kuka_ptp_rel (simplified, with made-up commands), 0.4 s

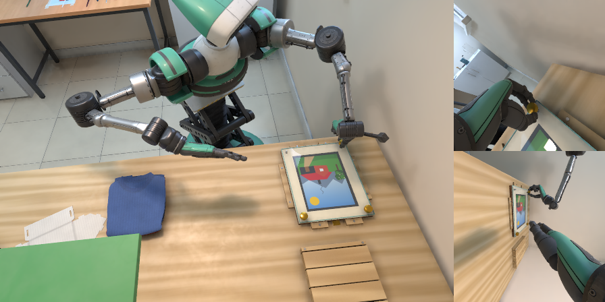R joints 110 103 -80 133 -75 41 110, 497 -293 190, 76 -12 -64, 17 99 2, 30, tips 55 104 74, 27 144 97, 5 153 102, -18 145 97, -40 123 85. L joints 120 20 -119 64 102 -111 163, 587 216 45, 0 1 -100, 58 -82 -1, 16, tips 16 -29 124, 24 -62 125, 5 -59 125, -10 -43 56, -22 -42 51. Torso joints 134. Base. Camera 877 -460 922, -49 28 -82, 58 82 -6

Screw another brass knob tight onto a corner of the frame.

R: PTP_REL {A1 0.02, A2 0.13, A3 -0.03, A4 0.02, A5 0.14, A6 -0.02, A7 -0.16}
R: GRIP(30.0)
L: PTP_REL {A1 -0.32, A2 -0.90, A3 0.22, A4 -1.26, A5 -0.03, A6 -0.24, A7 -0.29}
L: GRIP(1.0)
